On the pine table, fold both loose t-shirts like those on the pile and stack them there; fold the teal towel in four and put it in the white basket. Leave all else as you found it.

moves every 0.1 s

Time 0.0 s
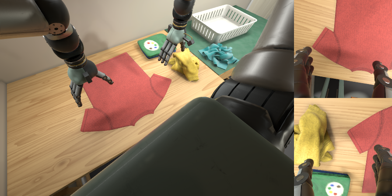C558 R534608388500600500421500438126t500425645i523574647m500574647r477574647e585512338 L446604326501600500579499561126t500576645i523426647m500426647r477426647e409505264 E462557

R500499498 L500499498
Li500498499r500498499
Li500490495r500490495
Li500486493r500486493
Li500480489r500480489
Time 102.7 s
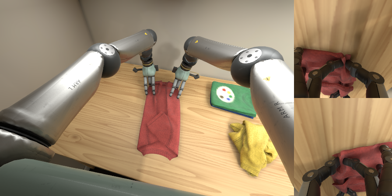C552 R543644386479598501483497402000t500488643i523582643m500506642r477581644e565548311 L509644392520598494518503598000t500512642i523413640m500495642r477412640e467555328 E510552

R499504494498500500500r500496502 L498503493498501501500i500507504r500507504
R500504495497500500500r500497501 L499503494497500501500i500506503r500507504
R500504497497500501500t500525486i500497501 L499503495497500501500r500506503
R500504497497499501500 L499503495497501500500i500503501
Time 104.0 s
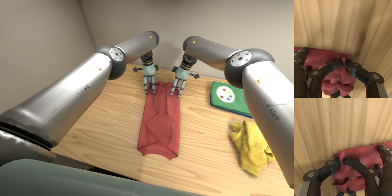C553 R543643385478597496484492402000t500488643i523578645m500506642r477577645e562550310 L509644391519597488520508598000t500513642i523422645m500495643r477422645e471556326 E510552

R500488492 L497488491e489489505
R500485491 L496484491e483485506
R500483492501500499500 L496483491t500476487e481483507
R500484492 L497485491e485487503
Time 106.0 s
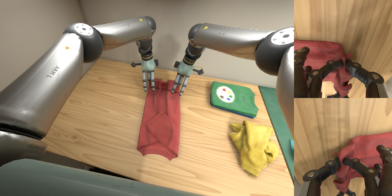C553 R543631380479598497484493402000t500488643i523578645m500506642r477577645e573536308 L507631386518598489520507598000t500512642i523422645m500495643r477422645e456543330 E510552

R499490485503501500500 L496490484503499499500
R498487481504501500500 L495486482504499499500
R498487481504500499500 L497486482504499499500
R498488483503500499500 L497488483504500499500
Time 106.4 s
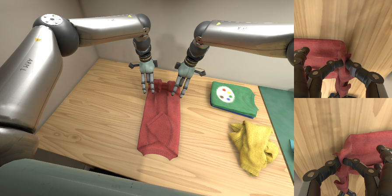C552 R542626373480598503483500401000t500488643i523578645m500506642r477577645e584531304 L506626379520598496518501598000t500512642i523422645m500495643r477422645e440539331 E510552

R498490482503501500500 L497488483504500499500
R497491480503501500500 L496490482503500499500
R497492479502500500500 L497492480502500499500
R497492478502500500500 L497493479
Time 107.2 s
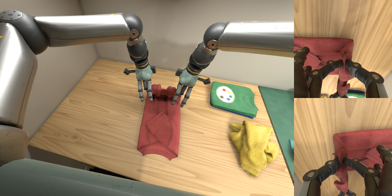C553 R539620354480598509482506402000t500488643i523578645m500506642r477577645e600525295 L503620361522598502518494598000t500512642i523422645m500495643r477422645e422536329 E510552

R496495473 L496495473
R496497473501500500500 L496497473501500500500
R495499472 L496499472
R496501472501499500500 L496501472501500500500
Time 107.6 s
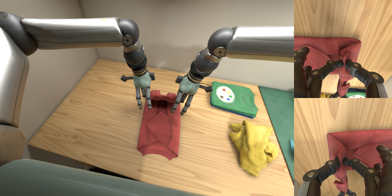C552 R537619343480597511482507402000t500488643i523578645m500506642r477577645e606524291 L501619349522598503517493598000t500512642i523422645m500495643r477422645e416536327 E510552

R496502472e506497494 L496502472
R496503472501500499500 L496504472
R495505471 L495505472501500499500e492501497
R495506472 L496506473
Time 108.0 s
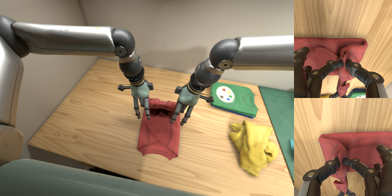C552 R535621331481597512482509402000t500488643i523578645m500506642r477577645e609523289 L499621337523597505517491598000t500512642i523422645m500495643r477422645e412537326 E510552

R496506472501500500500 L496506473501500500500
R497506474 L497506474
R496507474 L497507474501501500500
R496508475501500500500 L496508475
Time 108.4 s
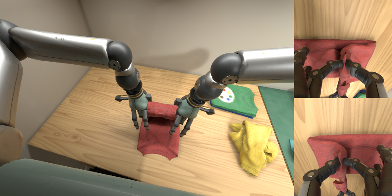C552 R533624320481597513482510402000t500488643i523578645m500506642r477577645e611525288 L497624326523597506518490598000t500512642i523422645m500495643r477422645e410539326 E510552

R497508477 L496508476501500500500
R497509477 L497509478
R497509478 L497509479
R496509479501500500500e498503503 L497510479
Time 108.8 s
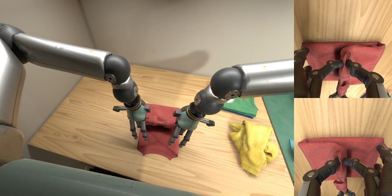C552 R532628311481597514482511402000t500488643i523578645m500506642r477577645e612528288 L496628318523597507517489598000t500512642i523422645m500495643r477422645e410542326 E510552

R496509480 L497509480501500500500
R497509481 L497509480
R498509481 L497509481e504504502
R497509481 L498509482
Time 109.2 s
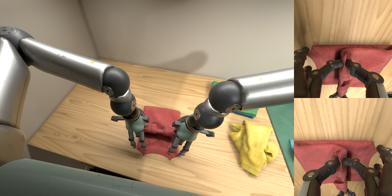C552 R531633302481597515482512402000t500488643i523578645m500506642r477577645e610530290 L494633308523597508517488598000t500512642i523422645m500495643r477422645e412544327 E510552

R497508483 L498508483
R497508483 L497508483
R497507484 L498507485
R498504490 L499504490
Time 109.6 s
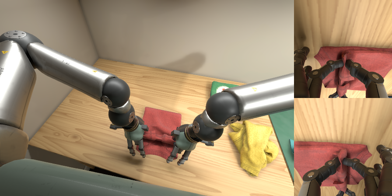C552 R530636296481597515482512402000t500488643i523578645m500506642r477577645e608533293 L494636302523597508517488598000t500512642i523422645m500495643r477422645e415547328 E510552

R500501496 L499501496
hold
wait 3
L500499500
L501499501
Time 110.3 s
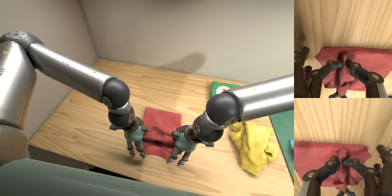C552 R530636295481597515482511402000t500488643i523578645m500506642r477577645e608533293 L493636302522597507517489598000t500512642i523422645m500495643r477422645e415547328 E510552

L501499501
hold
hold
R501499500499500500500 L499499497499501500500
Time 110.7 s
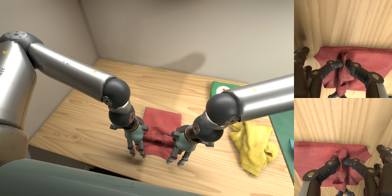C552 R530636295481597515482511402000t500488643i523578645m500506642r477577645e608533293 L494636302523597507517488598000t500512642i523422645m500495643r477422645e415547328 E510552

R501499501497500500500 L498499495497501500500
R501499501496500501500 L498499494496500501500
R502499502496500501500 L498500495496500501500t500477488m500532479
Rt500524487m500471481 Lt500478488m500530480
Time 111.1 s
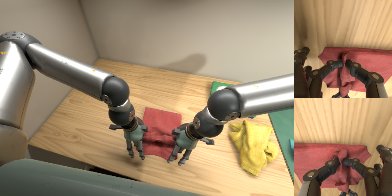C552 R530636296481598510482506402000t500488643i523578645m500506642r477577645e611533291 L493636300522598502518494598000t500512643i523422645m500495643r477422645e414547328 E510552

Rt500523488m500471482 Lt500478489m500529481
Rt500517492i500507497m500479489r500507497 Lt500484493i500494497m500522488r500494497
Rt500505498i500516491m500496499r500514492 Lt500496499i500486492m500504499r500486492
Rt500495501i500520488m500509504r500521487 Lt500505502i500479487m500490503r500481489
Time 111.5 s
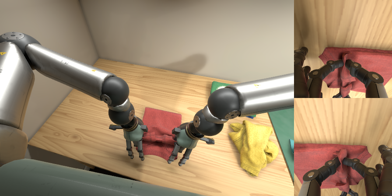C552 R530636296480598509482506402001t500487644i523584642m500506643r477583643e611533291 L493636300522598502518494598001t500513643i523417642m500494644r477417642e413547328 E510552

Rt500493502i500516489m500512504 Lt500506502i500485490m500488503r500485490
Rt500493502i500512491m500512504r500511492 L500499499t500507502i500490493m500487503r500489492
Rm500506501r500507495 Lt500504501i500494495m500493502r500492494
Rt500498500m500501500 Lm500498500
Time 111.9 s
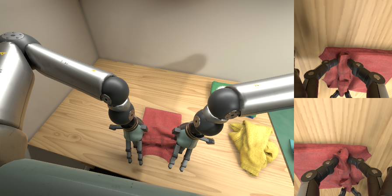C552 R530636296480598509482506402019t500481645i523601630m500518647r477600631e611533291 L493636300522598502518494598019t500518645i523401632m500482647r477400631e413547328 E510552

Rt500499500m500500499 Lt500502500i500496497m500499500
Rt500497500m500502500 Lt500503500m500498500
hold
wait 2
Rt500497500m500504500 Lt500504500m500497500
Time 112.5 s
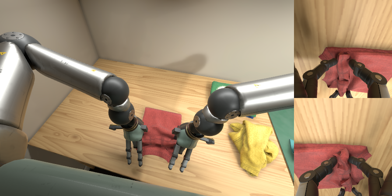C552 R530636296480598509482506402024t500478645i523602629m500520647r477602629e611533291 L493636300522598502518494598024t500521645i523397629m500480647r477397629e413547328 E510552

hold
Lt500503500m500497500
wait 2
Rt500499500 Lt500501500m500499500
Rt500496500m500503500 Lt500503500m500497500
hold
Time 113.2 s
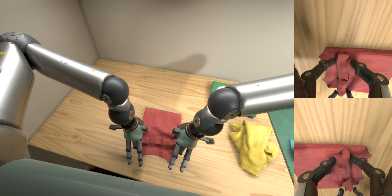C552 R530636296480598509482506402031t500475645i523602629m500524647r477602629e611533291 L493636300522598502518494598031t500525645i523397629m500476647r477397629e413547328 E510552

hold
hold
hold
Rm500501500 Lt500501500m500499500
Rt500497500m500503500 Lt500503500m500497500
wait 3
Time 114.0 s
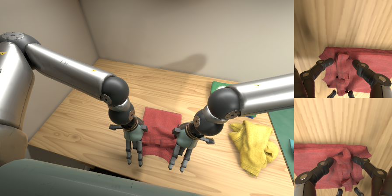C552 R530636296480598509482506402042t500469645i523602629m500529647r477602629e611533291 L493636300522598502518494598041t500530645i523397629m500471647r477397629e413547328 E510552

hold
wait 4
R498501501498500500500 L502501500497500500500
R496503503495500501500 L504502501495500501500
R495504504494500501500 L505503503494500501500
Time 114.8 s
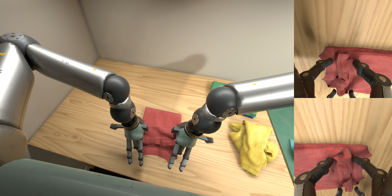C552 R530637297480598506482502402042t500469645i523602629m500529647r477602629e610534291 L494637301521598498518498598041t500530645i523397629m500471647r477397629e413548328 E510552

R496503504494500501500 L505503502493500501500
R497502502493500501500 L503503501493499501500
R498502499493500501500 L502502499494499501500
R499502495493500502500e499501500 L500501497494500501500
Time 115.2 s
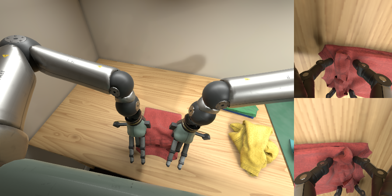C552 R528638298479598497482493402042t500469645i523602629m500529647r477602629e610536292 L495638301520597489518507598041t500530645i523397629m500471647r477397629e413550327 E510552

R499501492494500501500 L499501494494500501500
R498499490496500501500 L499500491495500501500
R498499487497500501500 L498499489497500501500
R498499486497500500500 L498498489497500501500
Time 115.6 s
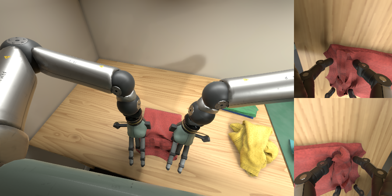C552 R528639294477597489482484403042t500469645i523602629m500529647r477602629e610536292 L495639298518597481517516597041t500530645i523397629m500471647r477397629e413551327 E510552

R498499486497500500500 L498498489497500501500
R497497486497500501500t500500499 L498498489497500500500
R497496486497500501500 L498497488497500500500
R498496486497500500500 L498496487497500501500
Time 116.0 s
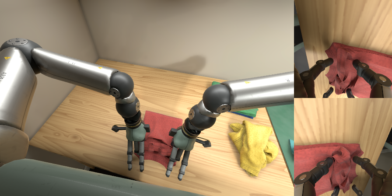C552 R526638288476596484483480404042t500469645i523602629m500529647r477602629e610537292 L494638293517596476517521596041t500530645i523397629m500471647r477397629e413551327 E510552

R498497486497500500500 L498496487497500501500
R498497485497500501500 L498497487498500500500e500498501
R497498485 L498498487498500500500
R497498486498500500500 L498497487498500500500
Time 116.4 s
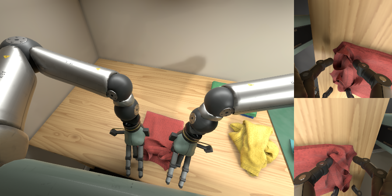C552 R526637283475595481482476404042t500469645i523602629m500529647r477602629e611537292 L493636288516595474517524596041t500530645i523397629m500471647r477397629e413550328 E510552

R498497486497500500500 L498497487498500501500
R498497486497500501500t500501501 L497498486497500501500
R497497486498500501500 L498497487497500500500
R498496489498500500500 L499496490498500500500
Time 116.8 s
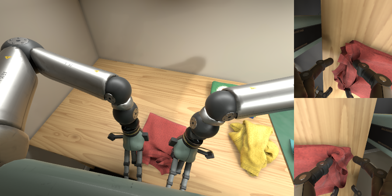C552 R524635276474594477483472405042t500469645i523602629m500529647r477602629e610538292 L492635282516594469517528594041t500530645i523397629m500471647r477397629e413551328 E510552

R499494494t500501500 L499494493
R499492497e501493499 L499492496499500500500
R500490498e500491498 L499490498
R500489498e502491497 L500489499
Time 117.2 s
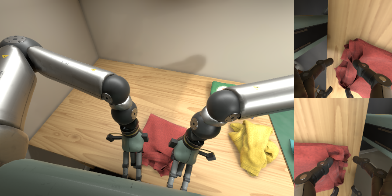C552 R524632275475594476483471406042t500469645i523602629m500529647r477602629e610535292 L491632280516593468517529594041t500530645i523397629m500471647r477397629e413549327 E510552

R500489498e502491497 L500488499
R500489498 L500488498
R499489499 L500489498
R499494499
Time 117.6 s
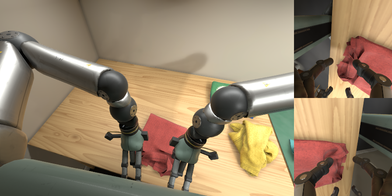C552 R524628274475594476483471406042t500470645i523602629m500529647r477602629e611532291 L491628280515593468517529594041t500530645i523397629m500471647r477397629e413546327 E510552

R500497499
L500499499
hold
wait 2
R499500500
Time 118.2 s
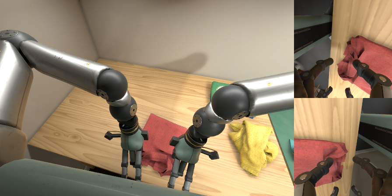C552 R524627274475594476483471406042t500470645i523602629m500529647r477602629e611531290 L491627280515593468517529594041t500530645i523397629m500471647r477397629e413546327 E510552

hold
hold
hold
R500499501501495500500 L499498503501500500500
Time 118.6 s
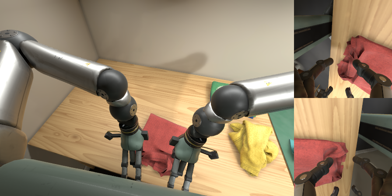C552 R524627274475594476484471406042t500470645i523602629m500529647r477602629e611531290 L491627280515593468517529594041t500530645i523397629m500471647r477397629e413546327 E510552

R501498504502490500500 L497497508502500500500
R501497505503489500500 L497497509
R501497504503488500500t500499500 L497497509502500501500
R501497504503488500500 L497497509
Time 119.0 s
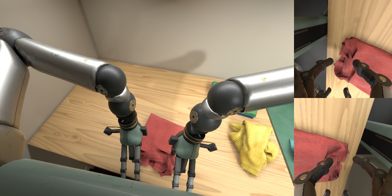C552 R525626277479595476501475403042t500469645i523602629m500529647r477602629e609529292 L490626285515594471517527595041t500530645i523397629m500471647r477397629e411544327 E510552

R502497505504489500500 L497496509502500500500
R502496505504488500500 L497496509502500500500
R501496505503488499500 L497497509502501500500
R501497505503487499500 L497497510502500500500
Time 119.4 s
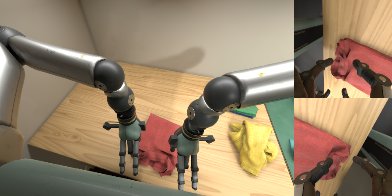C552 R525625280484596477518480404042t500469645i523602629m500529647r477602629e606527293 L489625289515595473518524595041t500530645i523397629m500471647r477397629e409543326 E510552

R502497505504487500500m500501500e492492502 L497496510502500501500
R502496505504487500500e494490501 L497496510502500501500
R502496505504487500500e493491501 L497496510502500500500
R502496505504487500500 L497496510503500500500
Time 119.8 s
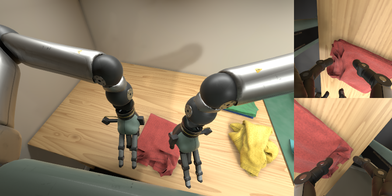C552 R526624282488597480537486408043t500469645i523602629m500530647r477602629e602523294 L488623294514596476517522596041t500530645i523397629m500471647r477397629e407541325 E510552

R502496506504486500500 L497496510e499492497
R503496506504485499500 L497496511502500501500e498489498
R503496506504485499500 L497496512503500501500e498487498
R502496506504485500500 L496496512e497488497
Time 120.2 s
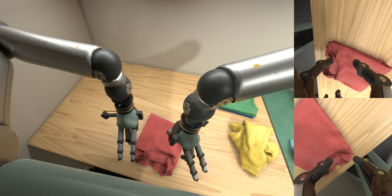C552 R528622285493598484557491419043t500469645i523602629m500530647r477602629e600519294 L486622300513597479517518597041t500530645i523397629m500471647r477397629e406536324 E510552

R502497506504485500500t500499500m500501500 L496496512502501500500e497490496
R502497506504485500500 L496495512503501500500
R502496507505484500500 L497495513503500500500
R502496508505483500500 L496495514503500501500
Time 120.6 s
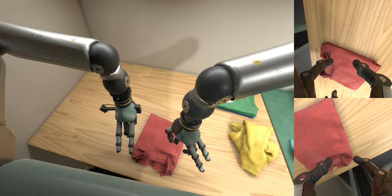C552 R528621288496599489573495432044t500468645i523602629m500530647r477602629e598516294 L485620305513597482518515597041t500530645i523397629m500471647r477397629e404533322 E510552

R502497507504483499500 L495496514503500501500
R502498507505484499500 L496496514503500500500
R502498508505483500500t500499500e496493499 L496495514503500500500e498491497
R502498508505483500500 L495495514503500501500e499489497
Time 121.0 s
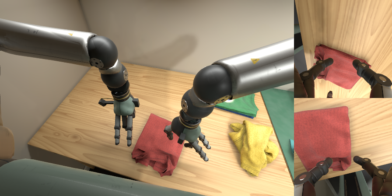C552 R530620292499600495588498453045t500468645i523602629m500530647r477602629e595513294 L483618312513598486518511598041t500530645i523397629m500471647r477397629e403531321 E510552

R502499508505483500500 L495495515
R502500508503483501500 L495496516502500500500
R501499509501483501500m500501500 L495496516502500500500e497493497
R501500509500483502500 L494496516e498492497
